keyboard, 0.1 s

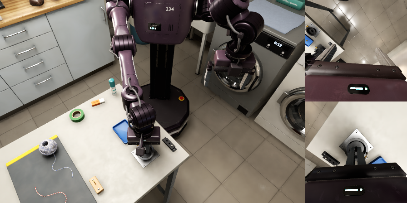R -26 721 334, 1 100 -7, -100 1 -1, 6. L 245 507 476, 0 100 0, 100 0 -10, 110. Camera 763, 0 79 62, 100 0 0

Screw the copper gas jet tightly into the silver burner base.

R> x2
